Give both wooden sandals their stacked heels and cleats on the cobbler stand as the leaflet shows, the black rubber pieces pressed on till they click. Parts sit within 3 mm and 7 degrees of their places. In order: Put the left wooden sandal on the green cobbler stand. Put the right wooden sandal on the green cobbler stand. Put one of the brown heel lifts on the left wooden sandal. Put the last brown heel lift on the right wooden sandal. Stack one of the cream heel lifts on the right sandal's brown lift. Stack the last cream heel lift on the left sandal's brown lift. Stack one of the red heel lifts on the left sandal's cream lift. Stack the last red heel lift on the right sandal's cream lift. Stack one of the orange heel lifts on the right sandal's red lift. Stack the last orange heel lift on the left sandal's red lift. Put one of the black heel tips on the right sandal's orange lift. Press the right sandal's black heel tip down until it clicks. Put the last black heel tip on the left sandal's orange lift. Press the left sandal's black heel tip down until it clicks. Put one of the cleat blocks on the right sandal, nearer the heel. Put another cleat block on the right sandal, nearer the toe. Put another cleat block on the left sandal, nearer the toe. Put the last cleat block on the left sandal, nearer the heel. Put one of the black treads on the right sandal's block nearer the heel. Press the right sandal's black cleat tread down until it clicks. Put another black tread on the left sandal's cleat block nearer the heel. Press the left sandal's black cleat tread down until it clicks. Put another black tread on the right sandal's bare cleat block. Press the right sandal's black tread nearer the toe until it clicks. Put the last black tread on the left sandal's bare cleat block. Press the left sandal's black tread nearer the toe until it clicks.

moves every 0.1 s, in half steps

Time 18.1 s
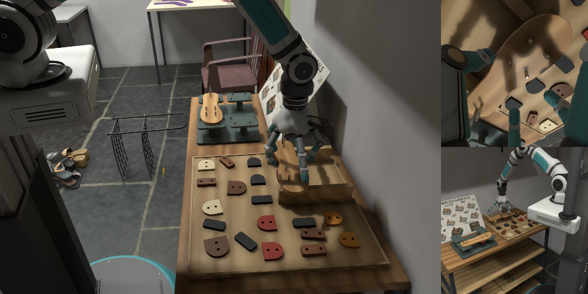C534 R542631433500600500402500518089t500447647i613463629m531543647r469542647l387464629e473493428

hold
hold
R500510500
R500524500
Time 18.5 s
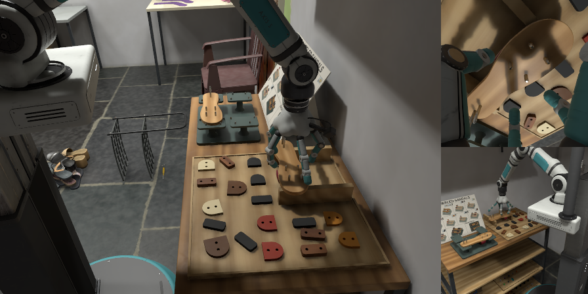C534 R542632432500600500401500517089t500447647i613463629m531543647r469542647l387464629e473494428

R498534499
R498534499t500502500m499498500r501499500
R497528501t500505500m497496500r503496500
R497518501t500505500
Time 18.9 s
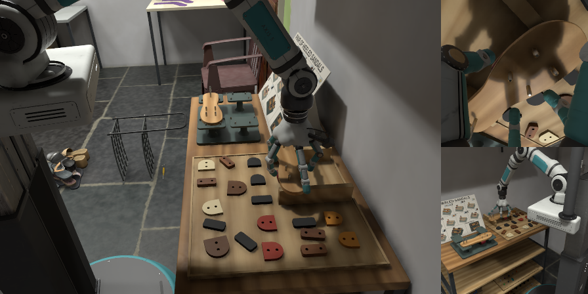C534 R542640433500600500401500517086t500449647i613463629m530541647r470541647l387464629e476499428

R498508499t500505500m497496500r503496500
Rt500505499m497496499r503496500
Rt500505498m497496498r503496499
Rt500501500m500499500r503496497
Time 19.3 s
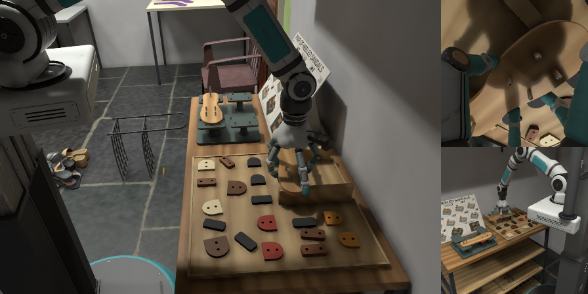C534 R542641433500600500401500517076t500453646i613463629m527538646r474536645l387464629e477500428

Rt500502500m499498500r501498500
Rt500509498i496501504m496493499r504494499l504501503
Rt500516496i494502505m492489497r506490499l506502505
R498496499t500518495i494502505m491487496r508488497l506502505
R498486499t500519495i494502505m491486496r508487496l506502505
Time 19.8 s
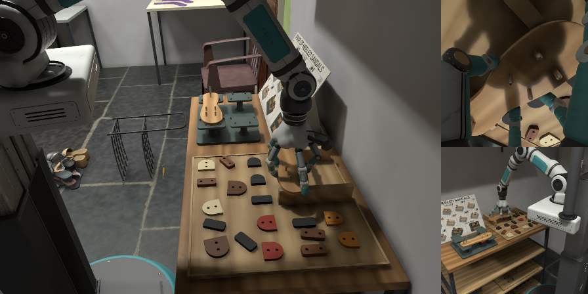C534 R542641433500600500401500517072t500456646i608465634m526537646r475535646l392465633e476500428

R498474499i494502505m492485496l506502505
R498462499i494502505l506502505
R498460499i494502504l506502504
R498472499i494502504m493485496r507487496l507502504
